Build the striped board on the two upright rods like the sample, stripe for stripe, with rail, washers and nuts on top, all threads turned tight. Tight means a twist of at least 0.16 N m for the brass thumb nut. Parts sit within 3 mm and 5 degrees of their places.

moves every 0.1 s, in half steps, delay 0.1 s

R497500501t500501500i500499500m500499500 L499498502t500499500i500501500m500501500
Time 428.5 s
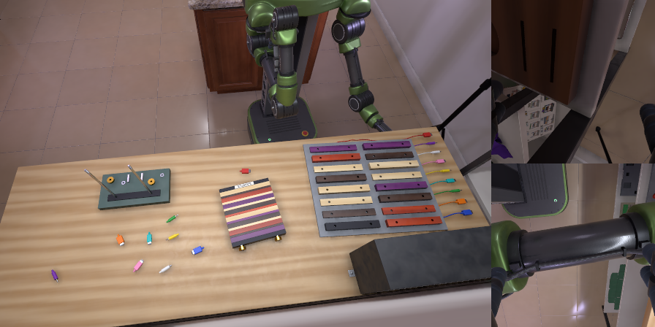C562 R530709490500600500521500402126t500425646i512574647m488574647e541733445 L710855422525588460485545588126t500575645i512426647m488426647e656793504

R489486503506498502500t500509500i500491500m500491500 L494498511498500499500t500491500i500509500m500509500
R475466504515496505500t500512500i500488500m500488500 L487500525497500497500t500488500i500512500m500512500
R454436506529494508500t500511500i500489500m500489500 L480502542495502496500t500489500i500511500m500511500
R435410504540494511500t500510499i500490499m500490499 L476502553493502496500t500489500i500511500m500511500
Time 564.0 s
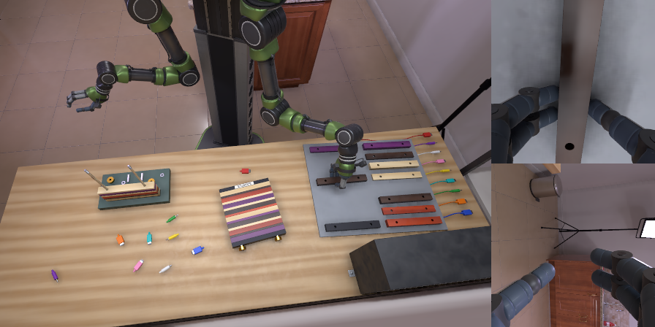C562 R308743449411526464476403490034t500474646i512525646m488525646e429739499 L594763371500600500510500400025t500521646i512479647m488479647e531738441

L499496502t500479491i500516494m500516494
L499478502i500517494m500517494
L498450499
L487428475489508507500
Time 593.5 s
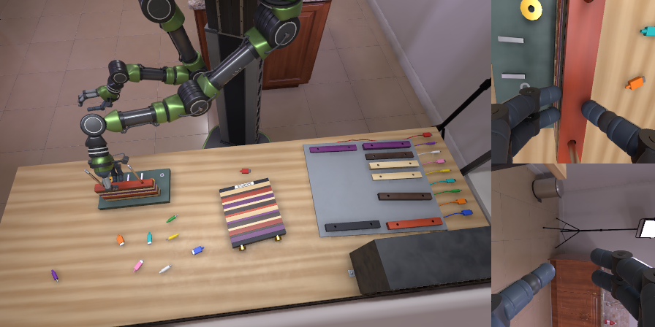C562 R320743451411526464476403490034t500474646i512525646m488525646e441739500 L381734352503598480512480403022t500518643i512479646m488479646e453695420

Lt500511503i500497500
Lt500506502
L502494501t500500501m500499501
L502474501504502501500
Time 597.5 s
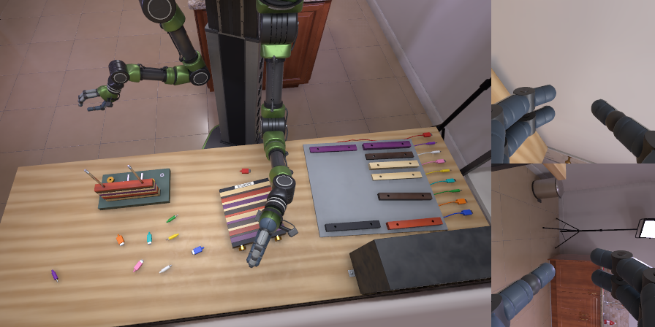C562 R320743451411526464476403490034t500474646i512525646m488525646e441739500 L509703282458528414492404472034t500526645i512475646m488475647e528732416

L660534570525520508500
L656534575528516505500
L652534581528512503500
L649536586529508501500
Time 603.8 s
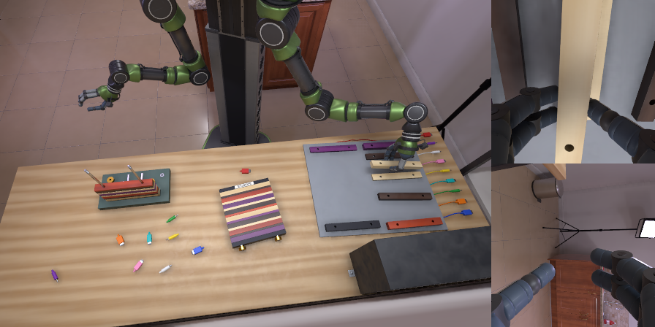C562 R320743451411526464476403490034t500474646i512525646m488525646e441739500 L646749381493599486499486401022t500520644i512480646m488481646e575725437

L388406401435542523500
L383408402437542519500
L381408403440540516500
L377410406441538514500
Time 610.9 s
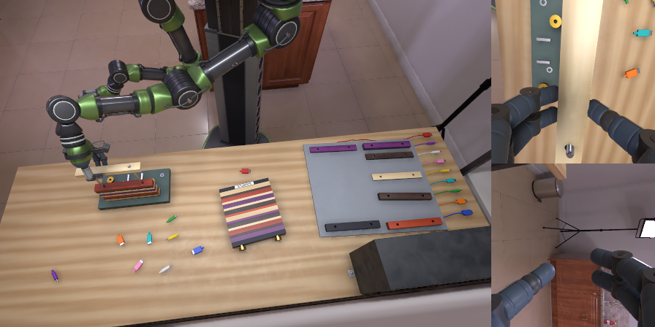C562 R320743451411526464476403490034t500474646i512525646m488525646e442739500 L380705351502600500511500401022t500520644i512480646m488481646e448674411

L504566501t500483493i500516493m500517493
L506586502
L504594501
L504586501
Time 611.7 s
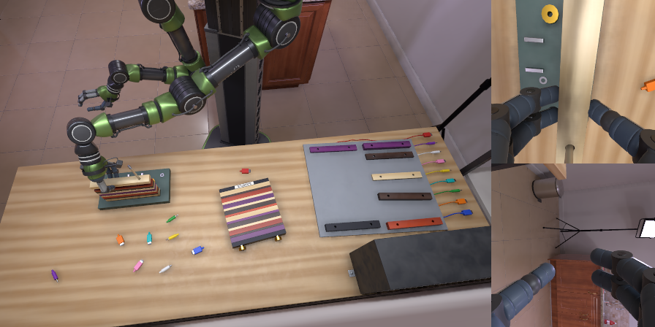C562 R320743451411526464476403490034t500474646i512525646m488525646e441739500 L380729351502600503511503401022t500520644i512481646m488481646e451683412

hold
hold
L504498501
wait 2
Lt500491497i500508497m500508497
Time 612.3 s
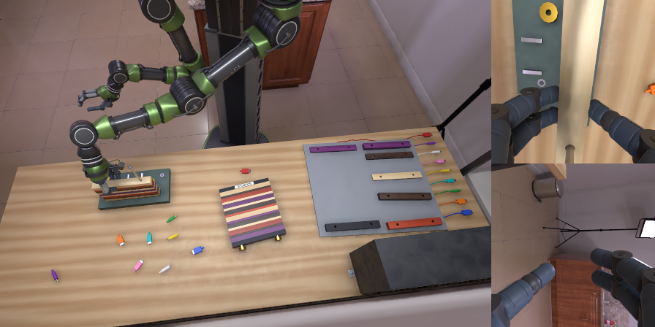C562 R320743451411526464476403490034t500474646i512525646m488525646e442739500 L380732351502600503511503401022t500520644i512481646m488481646e451683412

Lt500501500i500501500m500501500
Lt500501500i500499500m500499500
Lt500502500i500497500m500497500
Lt500502500
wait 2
Li500498500m500498500
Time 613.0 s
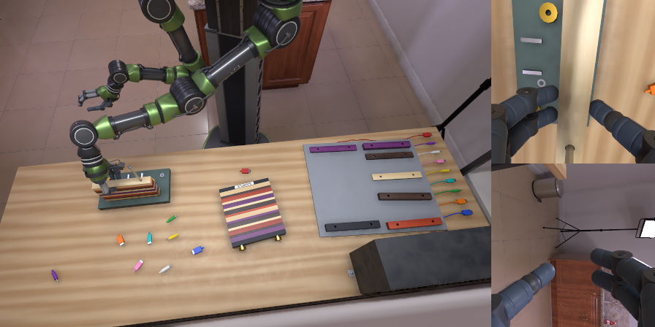C562 R320743451411526464476403490034t500474646i512525646m488525646e441739500 L380732351502600503511503401029t500524645i512478646m488478646e451683412

L504482501t500501500m500497500
L504452501t500501501i500498501
L502410501497498501500t500501501
L503372503497498503500
L508356494489498503500t500501500
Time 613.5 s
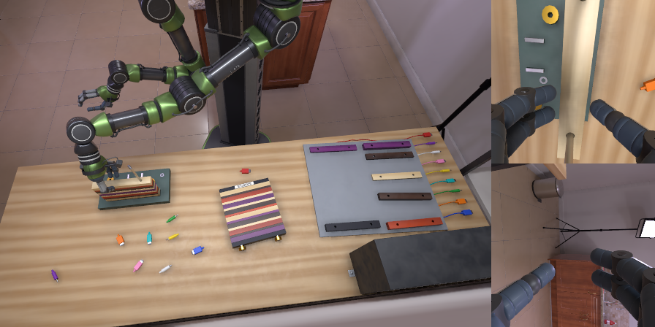C562 R320743451411526464476403490034t500474646i512525646m488525646e441739500 L380725351502600503511502401033t500525645i512475647m488475646e450682412

L518368477477500499500
L537410445459502497500
L560466408438504496500
L584504382421506497500
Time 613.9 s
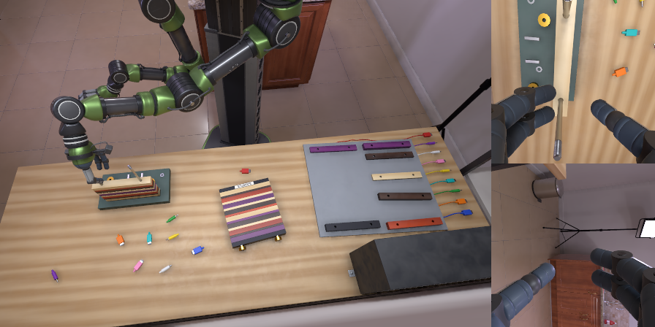C562 R320743451411526464476403490034t500474646i512525646m488525646e442739500 L382703347501600490511490401034t500526645i512475647m488475646e449679412

L601514369412508498500
L613500371411512500500
L621484378411516502500
L627468386411522506500
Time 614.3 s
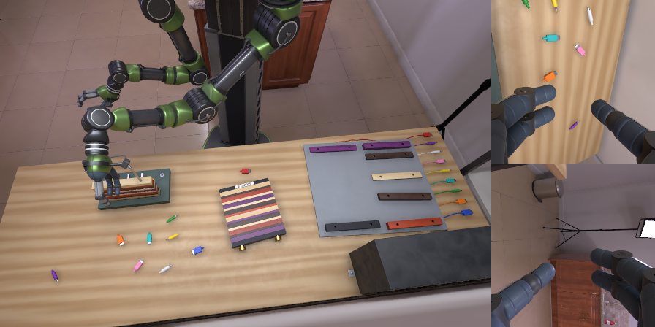C562 R320743451411526464476403490034t500474646i512525646m488525646e441739500 L397703324501584446507446416034t500526645i512475647m488475646e461701414

L633454393412530511500
L627452410420540511500
L617458434435546512500
L604464455449548513500
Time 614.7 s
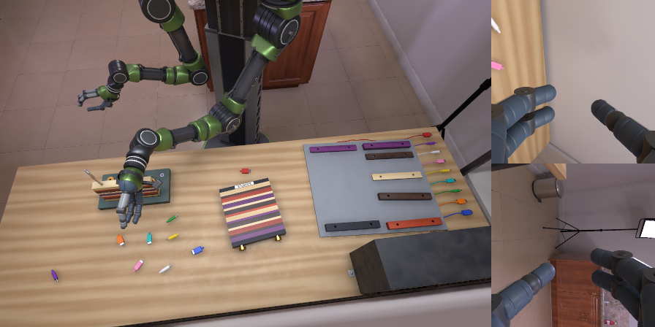C562 R320743451411526464476403490034t500474646i512525646m488525646e441739500 L418695304486547413500412453034t500526645i512475647m488475646e483720416

L604472465460554514500
L626484477470566515500
L654500493480580516500
L675512514496582513500
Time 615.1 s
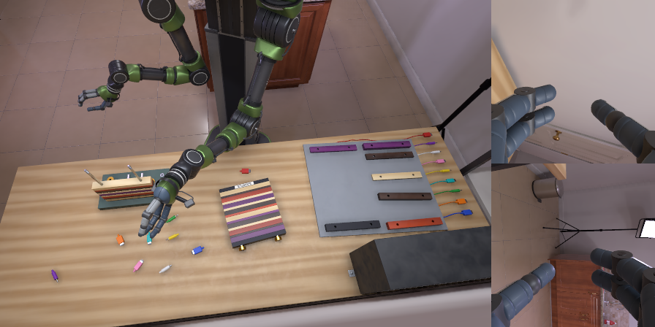C562 R320743451411526464476403490034t500474646i512525646m488525646e441739500 L436689297455520413497402478034t500526645i512475647m488475646e502729417

L681518533507574511500
L676522548515562507500
L669524557518554504500
L665524562521544501500
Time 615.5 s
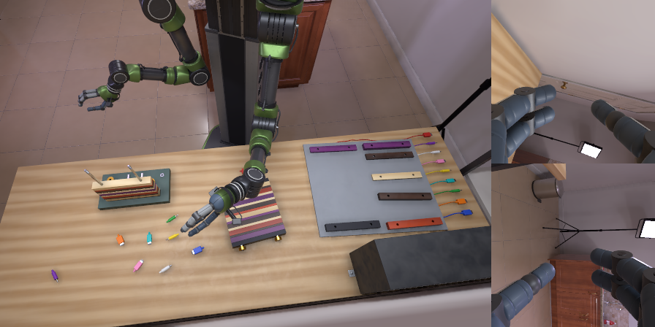C562 R320743451411526464476403490034t500474646i512525646m488525646e441739500 L465692301421516441495402480034t500526645i512475647m488475646e520732417

L664526565522538497500
L662526569523532495500
L659526572522526492500
L655528577523520489500
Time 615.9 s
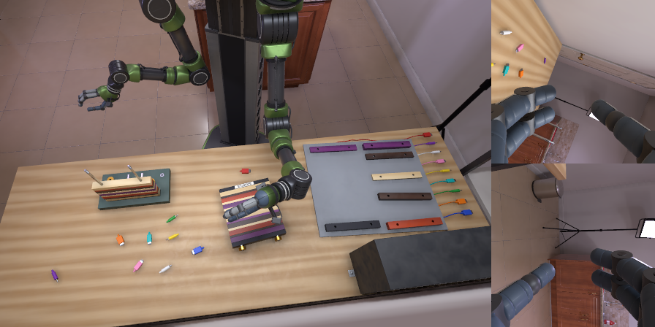C562 R320743451411526464476403490034t500474646i512525646m488525646e441739500 L496698314409523466488406468034t500526645i512475647m488475646e534732418

L652532581525516487500
L649534586526512485500
L645538589527506484500
L642540592528502480500
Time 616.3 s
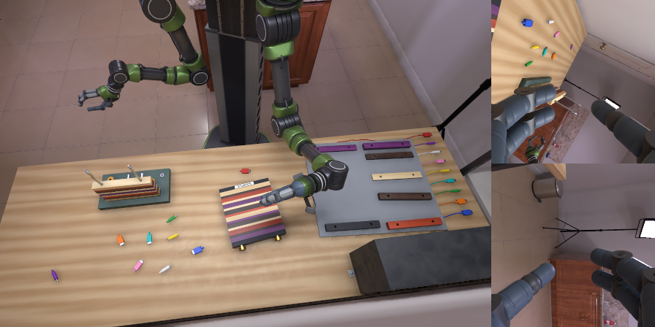C562 R320743451411526464476403490034t500474646i512525646m488525646e441739500 L519703326408533477479412458034t500526645i512475647m488475646e542732420

L639546595530496479500
L633550599532492475500
L628554602534486473500
L621560606535480472500
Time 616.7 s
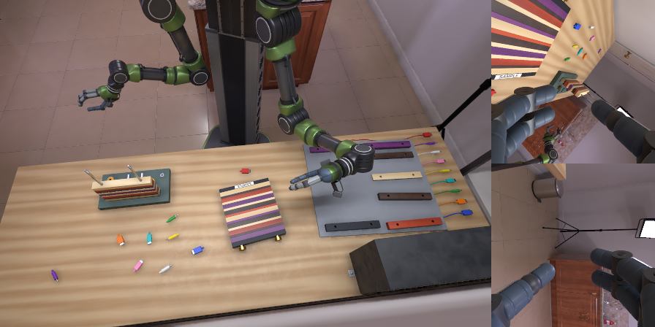C562 R320743451411526464476403490034t500474646i512525646m488525646e441739500 L543711342414547482470423443034t500526645i512475647m488475646e549733426

L616564608536472468500
L608570612537466464500
L600574616539460460500
L593580620538454456500
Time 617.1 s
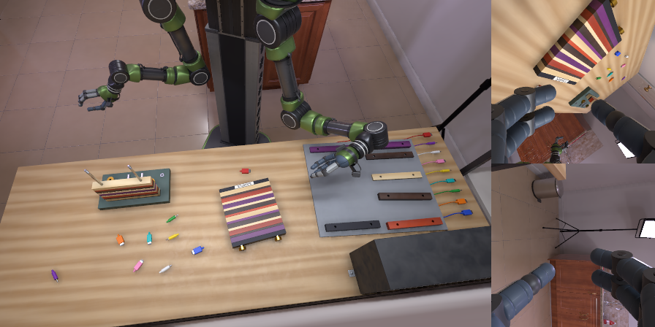C562 R320743451411526464476403490034t500474646i512525646m488525646e441739500 L564723361426565482468443424034t500526645i512475647m488475646e552735435

L586582622539450452500
L578580627539448446500
L569576633539446439500
L557568637539448435500
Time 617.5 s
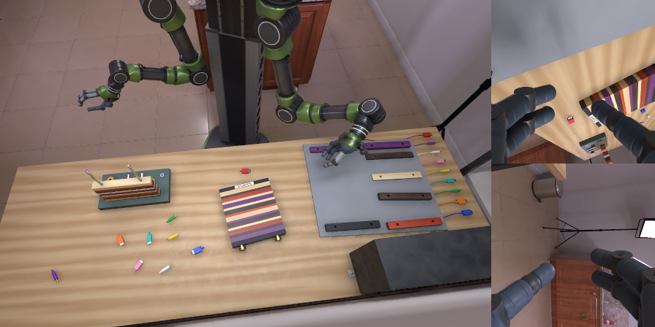C562 R320743451411526464476403490034t500474646i512525646m488525646e441739500 L582740385456588483484474405034t500526645i512475647m488475646e543739448

L546558634537454434500
L533548610531466445500
L522540579523478457500
L513526544515490475500
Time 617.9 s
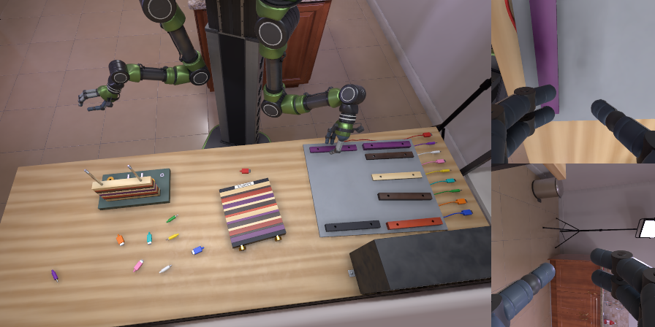C562 R320743451411526464476403490034t500474646i512525646m488525646e441739500 L589749404489599494503494400034t500526645i512475647m488475646e529741456

hold
hold
hold
hold
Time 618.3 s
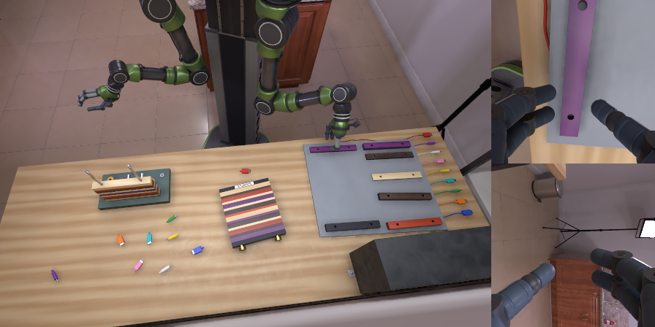C562 R320743451411526464476403490034t500474646i512525646m488525646e441739500 L591752410500600500507500400034t500526645i512475647m488475646e524742458

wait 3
L497500501
hold
L497500501
hold
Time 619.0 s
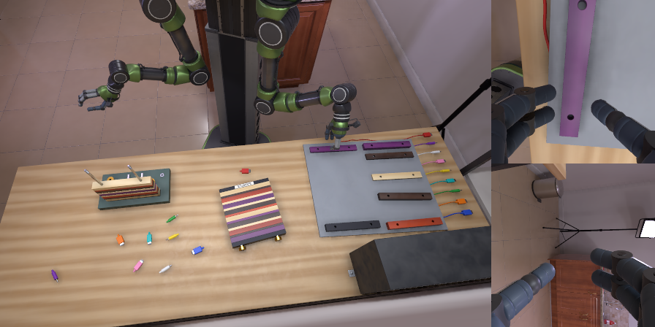C562 R320743451411526464476403490034t500474646i512525646m488525646e441739500 L591753410500600500507500400034t500526645i512475647m488475646e523742459

hold
L500516500
L501532498
L503542499
L503540499
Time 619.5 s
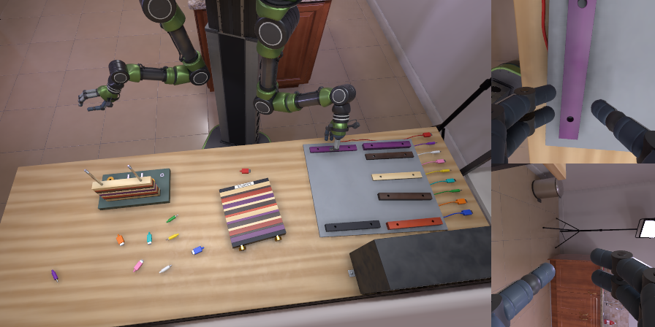C562 R320743451411526464476403490034t500474646i512525646m488525646e441739500 L591755410500600500507500400034t500526645i512475647m488475646e522742459

L503534499
L500528500
L500526500
L499522502498500499500
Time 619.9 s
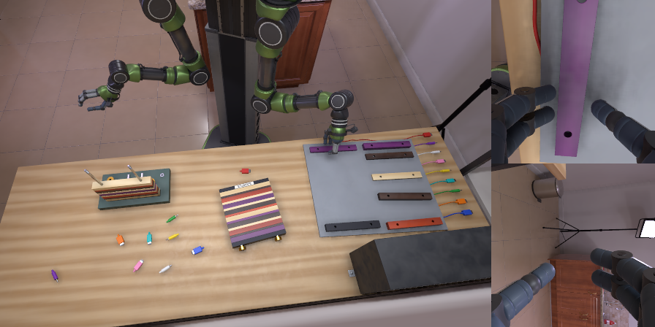C562 R320743451411526464476403490034t500474646i512525646m488525646e441739500 L591761409500600500507500400034t500526645i512475647m488475646e520741460

L499514502
L499506502
hold
L500504500500500500500i500499500
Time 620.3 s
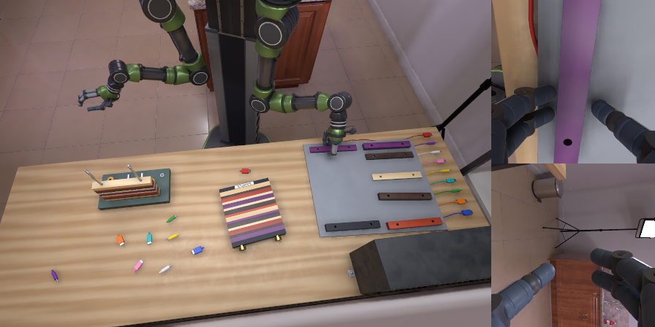C562 R320743451411526464476403490034t500474646i512525646m488525646e441739500 L591764409500600500507500400034t500526645i512476646m488475646e518741461

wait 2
Lt500496500i500504500m500504500
hold
Lt500496500
Lt500496500i500504500m500504500
Lt500496500i500504500m500504500
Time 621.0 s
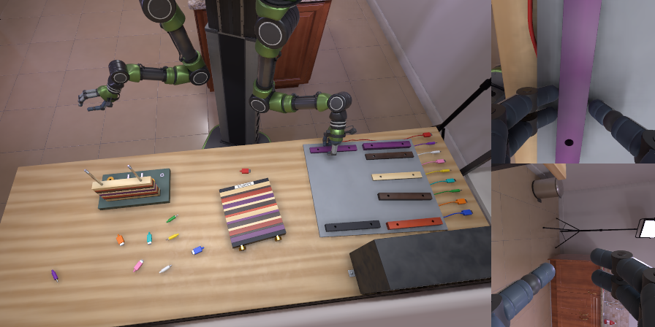C562 R320743451411526464476403490034t500474646i512525646m488525646e441739500 L591764409501600499507499400028t500523645i512478646m488478646e518741461

Lt500496500i500504500
Lt500495498i500503499
Lt500483493i500512496m500512496
Lt500472487i500521492m500520492
Lt500470485i500524490m500524490
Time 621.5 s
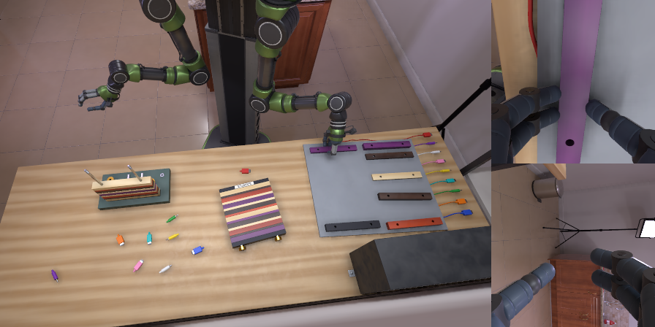C562 R320743451411526464476403490034t500474646i512525646m488525646e441739500 L591764409500600500507500400023t500520644i512480646m488480646e518741461

L500488500
L499464502i500525489
L500440481494506506500i500521491m500521491
L501420446482514517500t500474486i500518493m500518493
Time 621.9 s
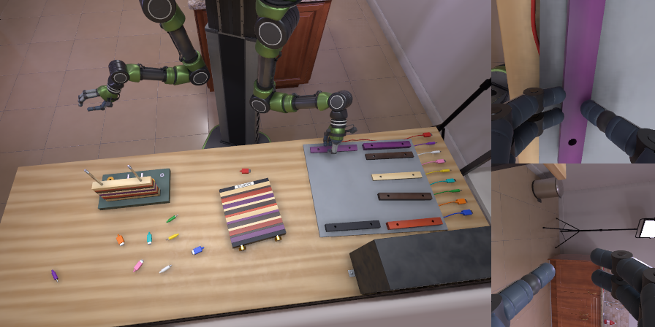C562 R320743451411526464476403490034t500474646i512525646m488525646e441739500 L591761409500600499506499400014t500516643i512485644m488485644e519741461

L496412410472526528500
L488412386463536536500
L477412379460544537500
L465412379459550539500
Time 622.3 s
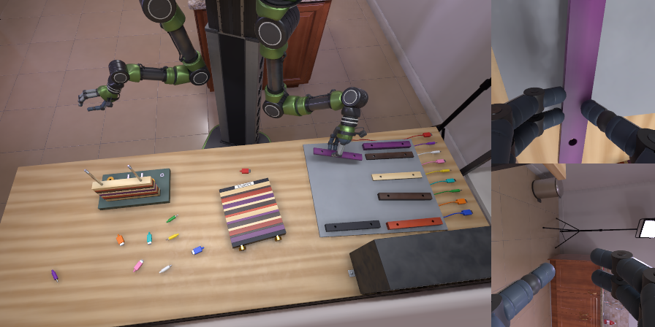C562 R320743451411526464476403490034t500474646i512525646m488525646e441739500 L590746393483597484492482402014t500516643i512485644m488485644e533741454

L449410382460552537500
L438412384461552535500
L426414389461550533500
L415418394464548532500
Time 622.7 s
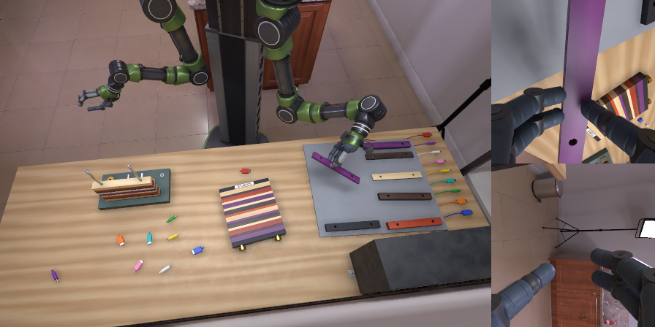C562 R320743451411526464476403490034t500474646i512525646m488525646e441739500 L581731372457586472470457415014t500516643i512485644m488485644e548738444

L406424397465544530500
L398428401467540529500
L391434404467534529500t500473485i500517494m500517494
L383440408470530528500
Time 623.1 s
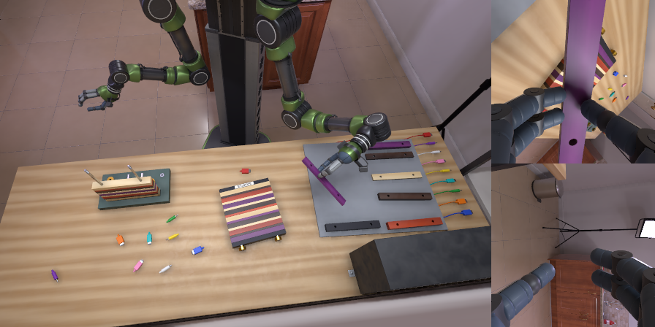C562 R320743451411526464476403490034t500474646i512525646m488525646e441739500 L564718354435570471460436435014t500516643i512485644m488485644e553734433

L377446413472526527500
L374450416473520525500
L371454419475516525500
L366458421477512524500
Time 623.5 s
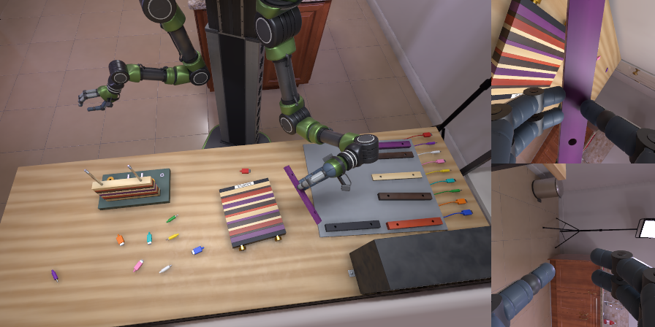C562 R320743451411526464476403490034t500474646i512525646m488525646e441739500 L543708338421555472462421453014t500516643i512484645m488484645e550732425

L363462425478508522500
L362466428480502521500
L358470432480498521500
L357472435483494520500
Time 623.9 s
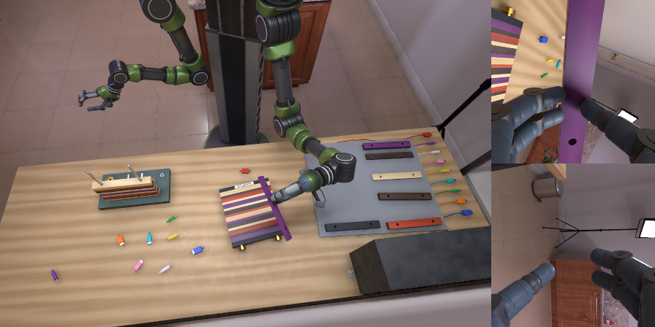C562 R320743451411526464476403490034t500474646i512525646m488525646e441739500 L520702325414540470471411465014t500516643i512484645m488484645e543732420

L354474438484490518500
L353478440484488516500
L350480444485484514500
L349482447487478515500
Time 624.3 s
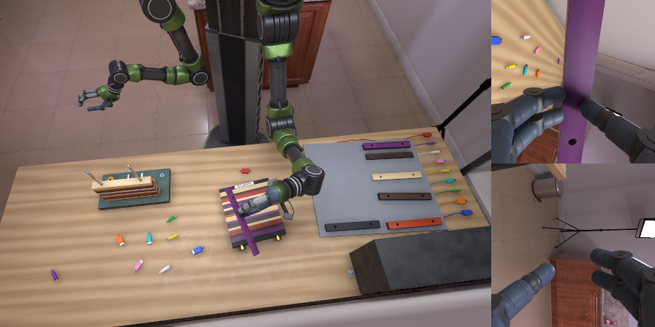C562 R320743451411526464476403490034t500474646i512525646m488525646e441739500 L495697313412528463481406472014t500516643i512484645m488484645e534732417

L348482451487472513500
L347484453488468511500
L346486457491462508500
L343486460494454506500
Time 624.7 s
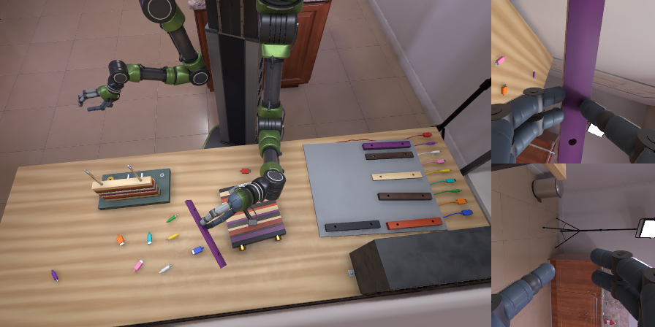C562 R320743451411526464476403490034t500474646i512525646m488525646e441739500 L465694302418518446493403478014t500516643i512484645m488484645e521732417

L340486468499442502500t500473484
L339490478507428498500
L361492493512428496500
L395498511517438493500
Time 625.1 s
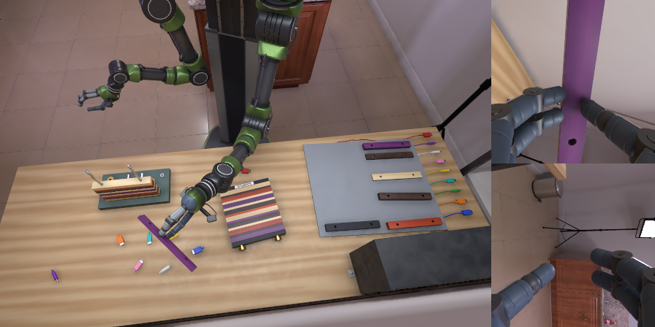C562 R320743451411526464476403490034t500474646i512525646m488525646e441739500 L441692296439519423502403475015t500515643i512484645m488484645e510731417

L427504522522450492500
L444512523526458492500
L446512530530458491500
L432518553546454488500
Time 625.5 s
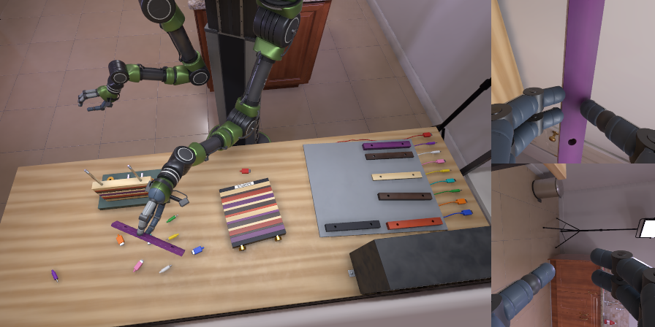C562 R320743451411526464476403490034t500474646i512525646m488525646e441739500 L428693299465531412507407465015t500515643i512484645m488484645e496727418

L418522582564450486500
L410520611577456484500
L410512630582468483500
L418498639582480483500
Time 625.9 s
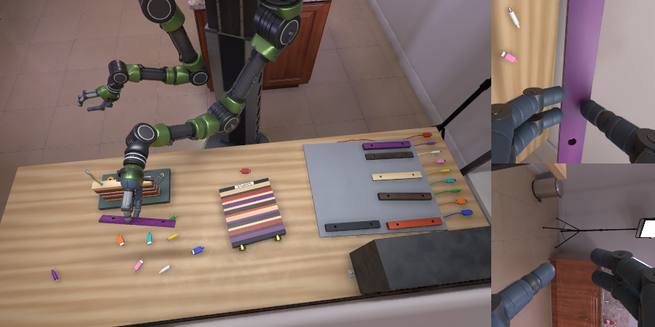C562 R319743451411526464476403490034t500474646i512525646m488525646e441739500 L412698315494568427514428432015t500515643i512484645m488484645e473714416

L425484637577490486500
L432470629570496487500
L438464616560500491500
L448466592546502494500
